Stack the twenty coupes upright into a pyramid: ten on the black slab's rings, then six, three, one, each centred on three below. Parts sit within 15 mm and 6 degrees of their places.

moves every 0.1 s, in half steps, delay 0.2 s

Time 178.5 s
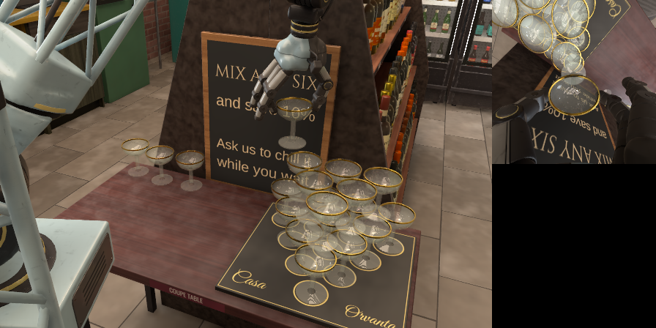C529 R531593493497599514402500480080t500447675i530594676m500551678r470594676e485473391

R587492435
R585492436
R583492436
R578494440
R559500455
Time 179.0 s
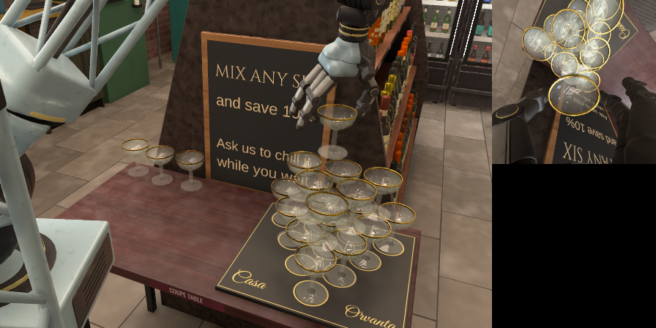C529 R554591476497599514402499480080t500447675i530594676m500551678r470594676e492476382

R537502472
R516502488
hold
hold
R499498501
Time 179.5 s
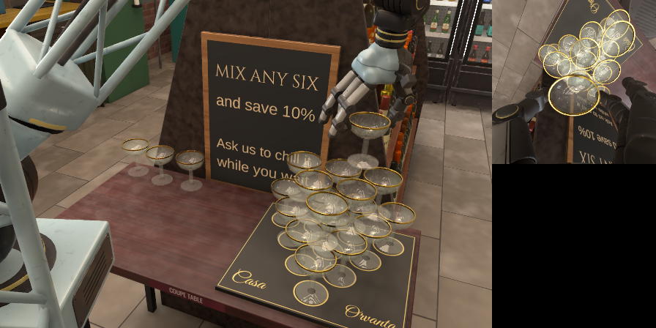C529 R567591466497599514402499480080t500447675i530594676m500551678r470594676e497479377

hold
hold
R500514500499498499500
R500528500
R500538500
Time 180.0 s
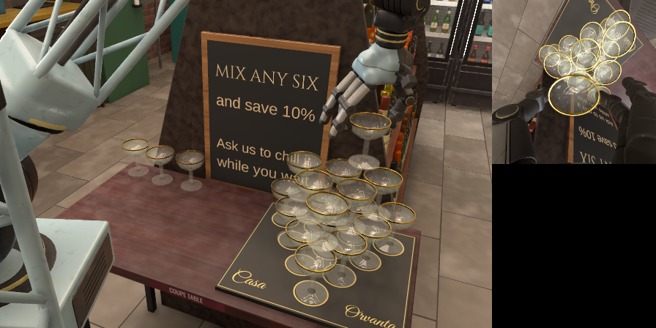C529 R568591466497599514402500481080t500447675i530594676m500551678r470594676e497479377

R501532499
R500522497
R500514500
hold
hold
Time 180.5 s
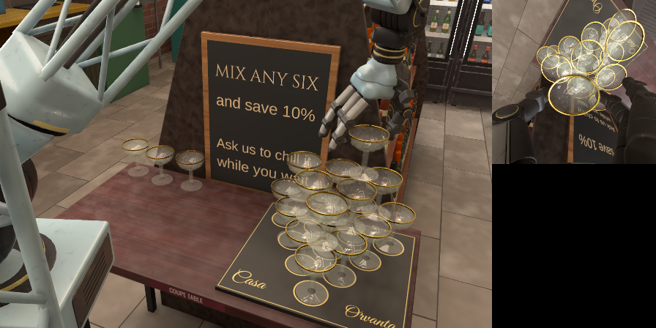C529 R568599466497599513402500480080t500447675i530594676m500551678r470594676e500481378

R499498499
hold
Rt500508500m500487499
Rt500502500m500496500
Rt500499500m500501500
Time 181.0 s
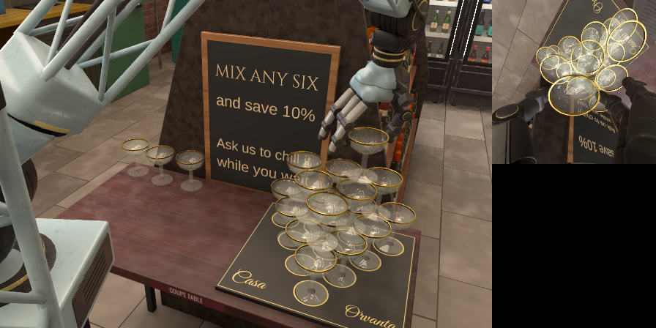C529 R568600466498599513402500480080t500447676i530594676m500551678r470594676e500482378

hold
Rm500501500
Rt500499500
Rt500497501m500503500
Rt500489501i500510495m500507500r500510495
R500500500500502500500t500485501i500517491m500511500r500517491
Rt500486500i500517491m500510500r500517491
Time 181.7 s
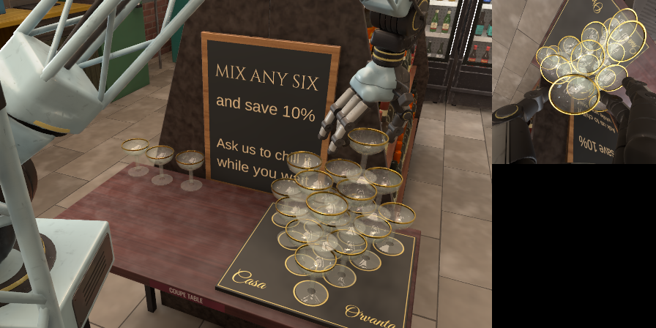C529 R568600466498599513402500480086t500445676i530594676m500553678r470594676e500482378

Ri500516489r500516490
R497498500t500495499i500516488m500498500r500516488
R497484500t500501499
R499466501t500505499
R497438503t500507500
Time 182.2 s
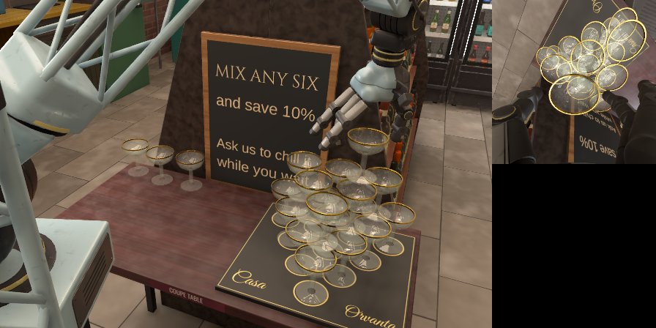C529 R568600466498599513402500481113t500428677i530618662m500564678r470618663e500482379

R488422508t500506500
R463434525503498500500
R437464543t500501500i500499501m500497500r500499501
R421492558504498502500t500503501i500497503m500491500r500496503
R415506564506498503500t500501500i500499500m500501500r500500499
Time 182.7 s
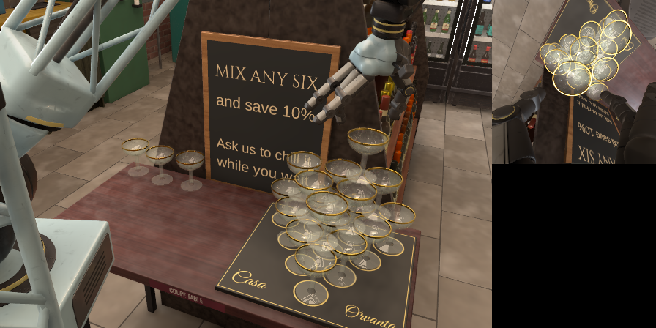C529 R565586468498599514402501480103t500435676i530625657m500561678r470625657e494476377

R415522561507498502500i500501499m500503500r500501499
R418536558507498502500i500502498
R419544557507498502500
R422548557507498502500
R422550557507498502500
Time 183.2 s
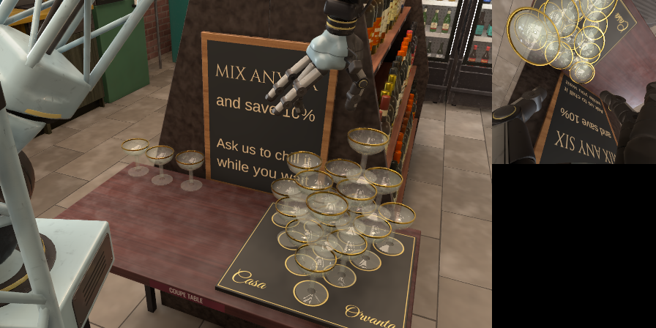C529 R543589483496598518402500479100t500437676i530625657m500560678r470625657e488473383

R422550557507498502500
R421550555507498502500
R419550557507498502500
R421548558507498502500
R421548555507498502500
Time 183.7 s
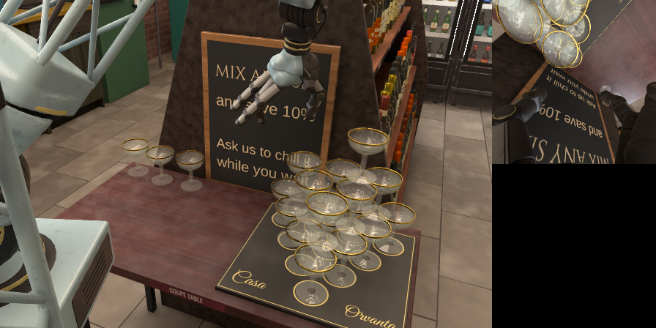C529 R525600497495597523403500477101t500437676i530625657m500561678r470624657e486474391

R422548554507498502500
R421550555507498502500
R422550557507498502500
R422550557507498502500
R421550555507498502500
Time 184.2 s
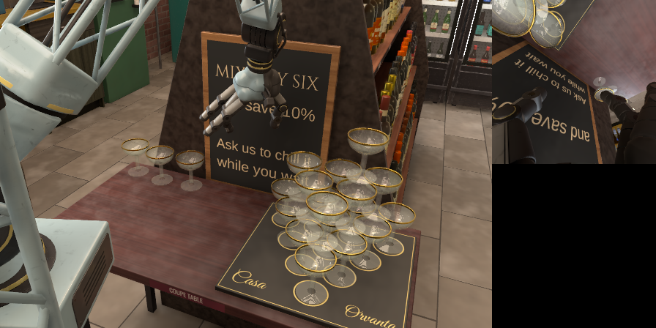C529 R502615513493595529403500476101t500437676i530625657m500561678r470624657e485479404

R421548555507498502500
R421550555507498502500
R422548557507498502500
R422550557507498502500
R422550557507498502500
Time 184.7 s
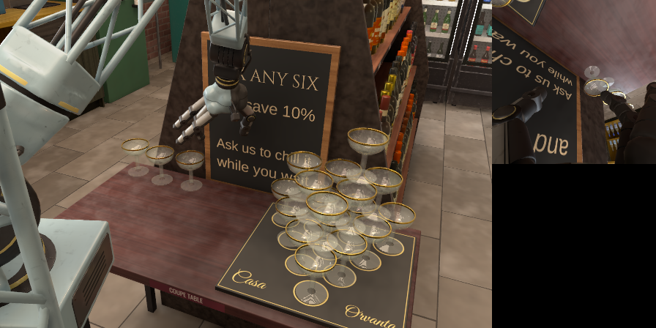C529 R481628528491594534403500474101t500437676i530625657m500561678r470624657e481485419

R422550554507498502500
R429546550506498500500
R447538537
R468528524
R487514509
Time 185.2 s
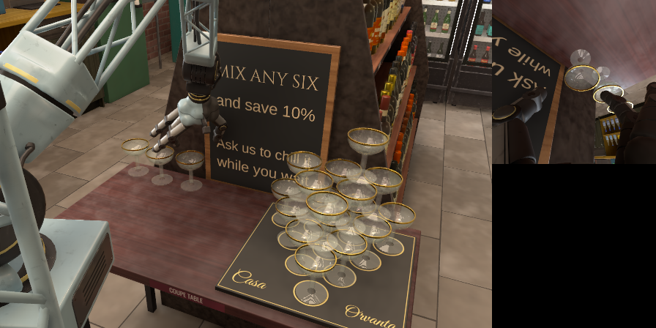C529 R462641543489592538404500472101t500437676i530625657m500561678r470624657e473494436

hold
hold
hold
R499530499t500502500m500499500
R497558497t500504500m500497500
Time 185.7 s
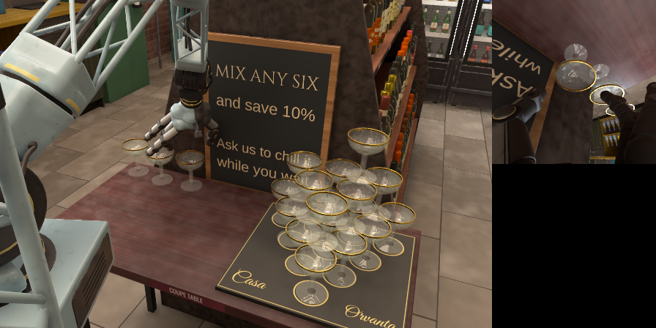C529 R457645546489592539404500472101t500437676i530625657m500561678r470624657e470496440

R497566497t500507500i500496504m500492500r500496503
R500550497t500499500i500501500m500501500r500501500
R500528497t500499500m500501500
hold
hold
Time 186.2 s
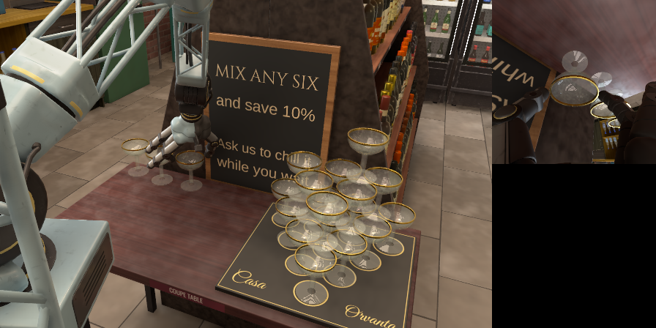C529 R457656545489592539404500472092t500441676i530623658m500556678r470622659e471503445

hold
Rt500503500m500497500
Rt500507500m500494500
Rt500510500m500491500
Rt500510500m500491500
Rt500499500i500499500m500497500r500499501
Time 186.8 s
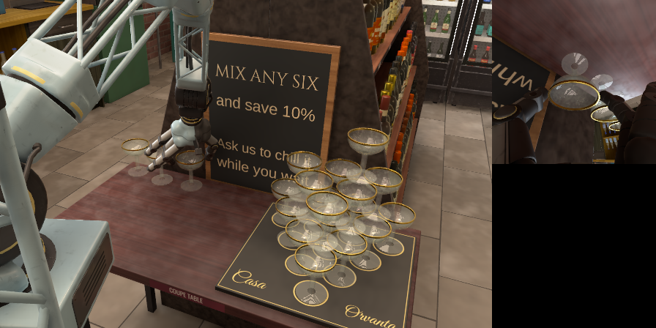C529 R457657545489591539404500472092t500441676i530624657m500556678r470624657e471504446

Rt500503500i500497503m500490499r500495505
Rt500508499i500493506m500483498r500493506
Ri500492506r500493506
R500496500t500513499i500491507m500481498r500492506
R501484499i500492506m500482498r500492506
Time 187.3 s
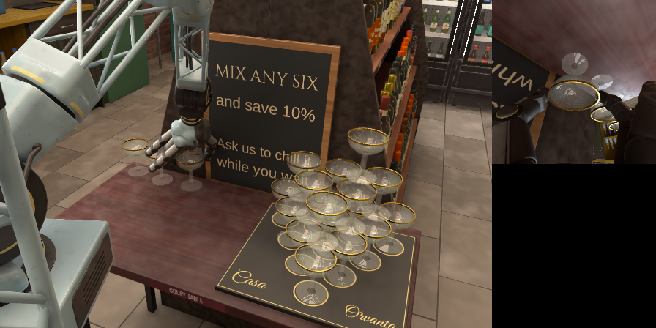C529 R457657545489591539404500472082t500445676i530620661m500550678r470621660e470504446

R504466496i500492505r500492506
R515440484t500512499i500496502m500483498r500492505
R530422468500502500500i500498501r500492505
R548422449500506500500t500511499i500495503r500494504
R558430439501510501500i500493504r500493504
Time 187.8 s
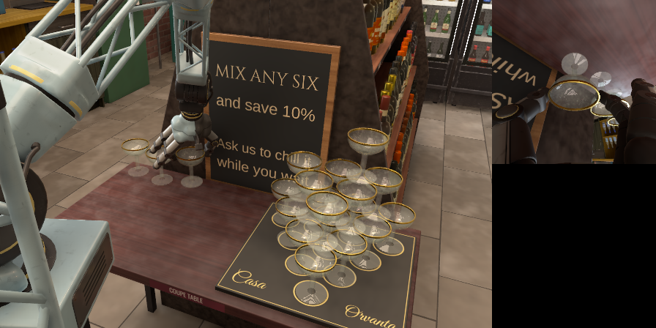C529 R458652544489591539404500472081t500446676i530607671m500550678r470609669e471500442

R564438434500512500500i500494503r500496502
R564438434499510501500
R563438432499510501500i500497501r500498501
R566438433500512500500i500496502r500497501
R564438434500512500500e504454424
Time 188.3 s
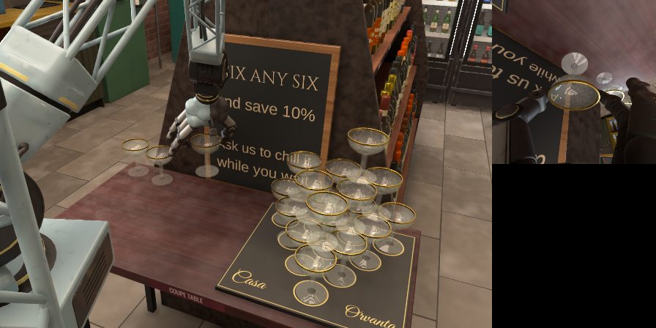C529 R472634529492591540402500480081t500446676i530600674m500550678r470601674e476485423

R560436435500510500500i500496502r500498501e503458422
R564438434499510501500r500497501e503462419
R563438432499512501500e503464419
R564438434500512500500e498466421
R563438435500512500500e493468423
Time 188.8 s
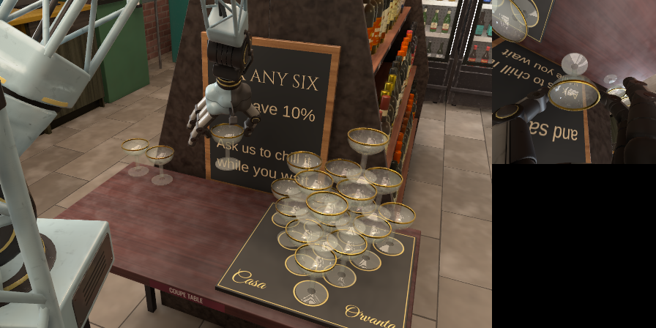C529 R487620513496591541401500489081t500446676i530596676m500550678r470598675e478473402

R563438432500510500500e490470426
R563438432499510501500
R564440431499512501500
R566446433500512500500
R567460428500512500500
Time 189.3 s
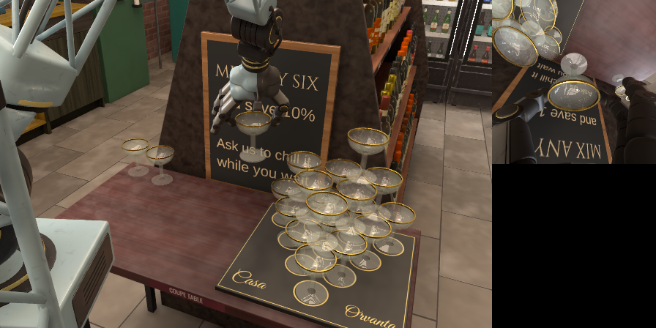C529 R506602494500591541400500500080t500447676i530595676m500550678r470595676e476465382

R572474424500512500500
R575486422500514500500
R575488422500514500500
R575488422500514500500
R576488420500512500500
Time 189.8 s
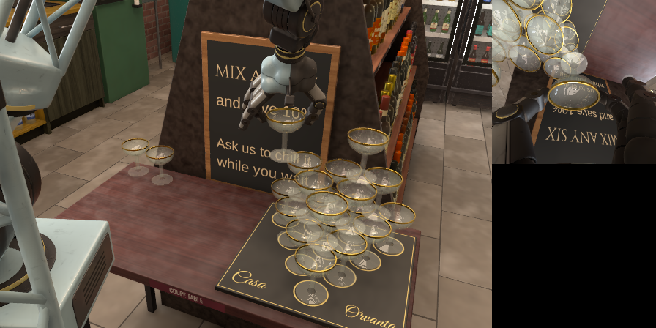C529 R524593475505591541401500512080t500447676i530595676m500550678r470595676e474461367

R575490422499512499500
R567492428499510499500
R551498446
R534502464500502500500
R516504482
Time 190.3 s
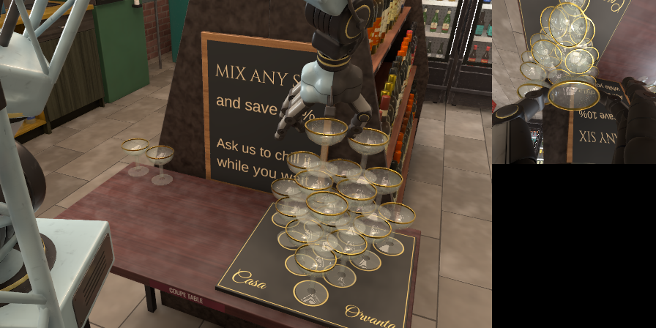C529 R543591455509591540403500522080t500447676i530595676m500550678r470595676e475461356

hold
R499498501
hold
hold
hold
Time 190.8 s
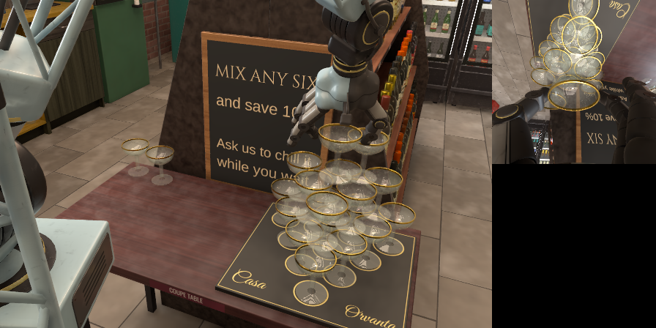C529 R548592451509591540403500523080t500447676i530595676m500550678r470595676e477462353

R499512501499502501500
R500528503497502503500
R501534504497500503500
R500530503
R499520499
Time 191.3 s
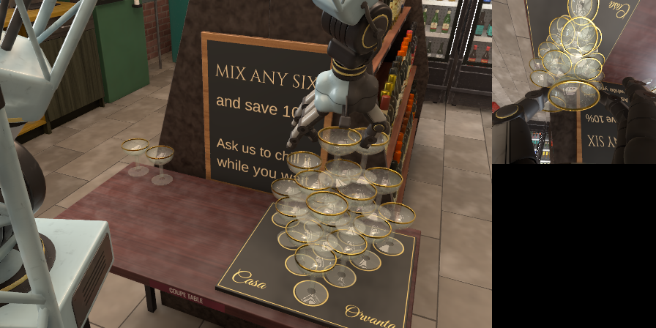C529 R548595451509592539403499524080t500447676i530595676m500550678r470595676e479463354

R499514499
hold
hold
hold
hold
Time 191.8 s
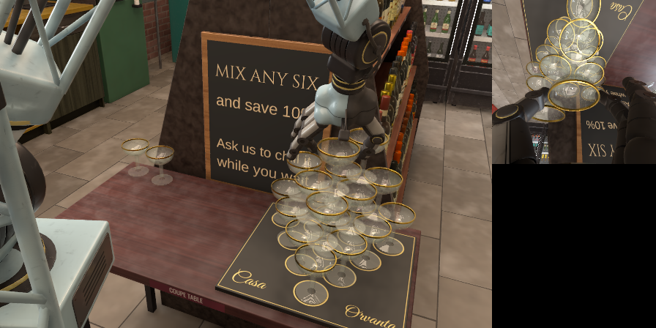C529 R548601451508592539403499524080t500447676i530595676m500550678r470595676e483465355

R499500501t500508500m500488499
Rt500503500m500496500
R499498499t500499500m500501500
hold
Rt500499500
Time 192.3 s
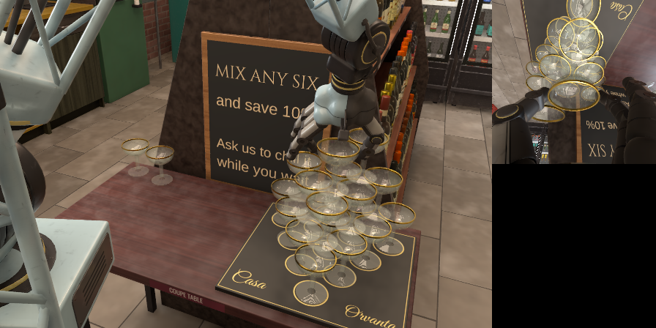C529 R548601452508592539403499524081t500446676i530595676m500550678r470595676e483465356

Rt500499500m500501500
Rt500497501m500503500
Rt500489501i500510495m500508500r500510495
Rt500485501i500517491m500510500r500517491
Rt500487500i500522486m500510500r500517490
R500498500t500492499i500521484m500502500r500521485
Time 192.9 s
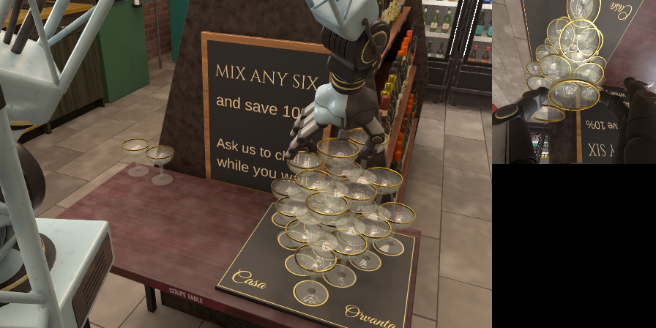C529 R548600451508592539403499524095t500439677i530600674m500557678r470600674e483465355

R500484500t500500499
R499464501t500506499
R499434501t500500499i500503498m500498500
R494414503t500503500i500498502m500492500r500499501
R481414515t500502500i500500501m500500499r500501499
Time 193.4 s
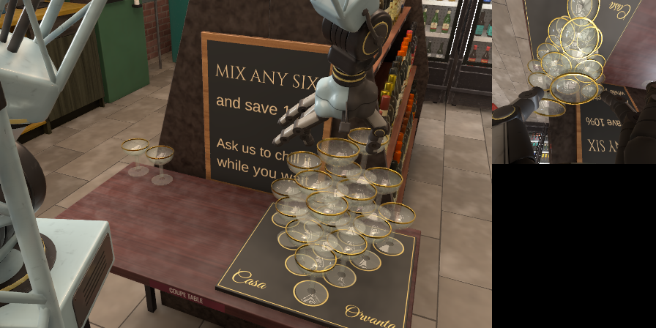C529 R548595451508592539403499524105t500433676i530624657m500561678r470623658e481464355

R464434532499498501500m500499500
R442464555496494501500t500504500i500501499m500504500
R427488568496492501500
R418506574494492500500
R417514572494490500500i500503497
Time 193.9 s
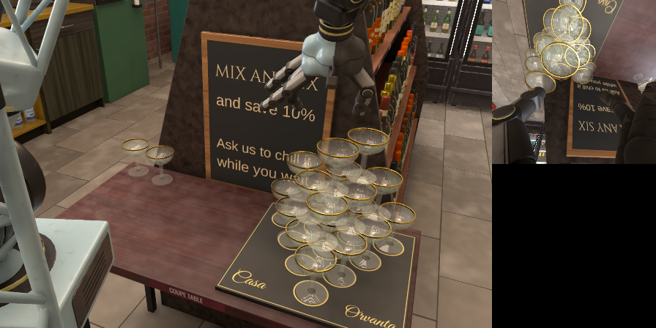C529 R539579459507593537402499521101t500435676i530623658m500560678r470624657e469458357

R420528569494490500500
R424540568494490500500
R426548567496492501500
R426550567496492501500
R427550566494492500500
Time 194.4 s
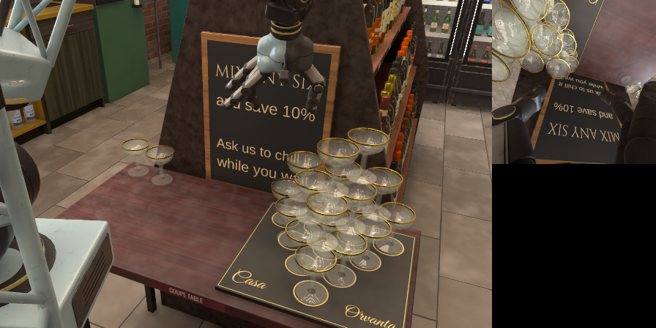C529 R520585476505594533401500514101t500436676i530622659m500561678r470625657e467458369

R426550567494490500500
R426548567497490500500
R426548564497492500500
R424548565494492500500
R426550567494492500500
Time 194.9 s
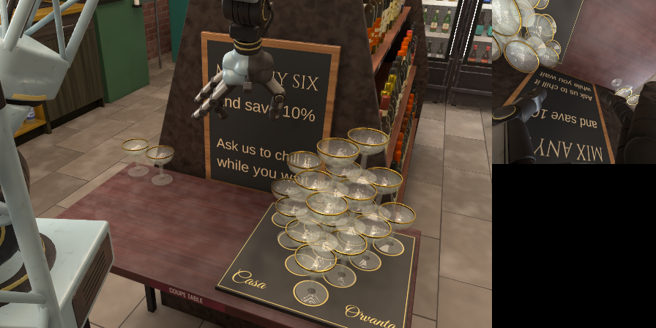C529 R499599495502596529400501505101t500436676i530622659m500561678r470625657e470462385

R426550567494492500500
R427548566497490500500
R426548567497490500500
R426550564494492500500
R426548567494492500500
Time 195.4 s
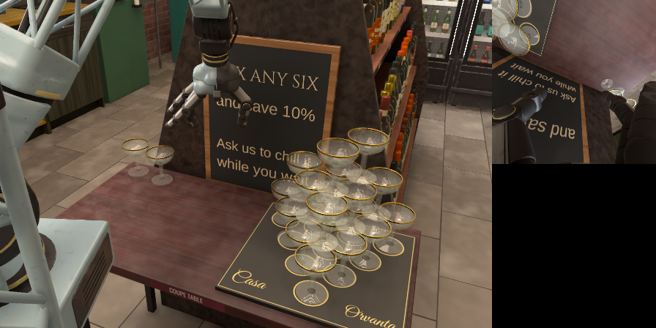C529 R480612512500597524400501497101t500436676i530622659m500561678r470625657e469470405

R426548567496492498500
R426548564497492500500
R424548565497490500500
R427550566496490501500
R426550567494492500500
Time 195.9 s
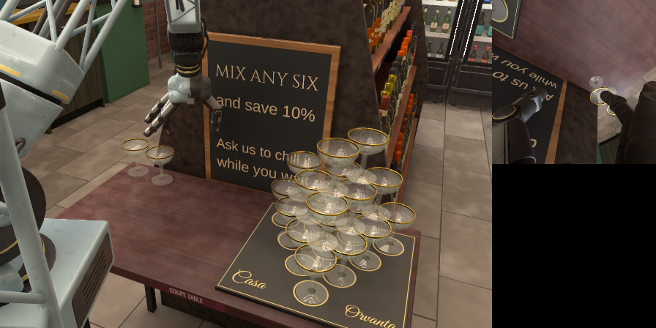C529 R460625529499598519400500490101t500436676i530622659m500561678r470625657e465480426

R424550565496492498500
R424548565497492500500
R429548561497492500500
R436548558
R450540543500498500500
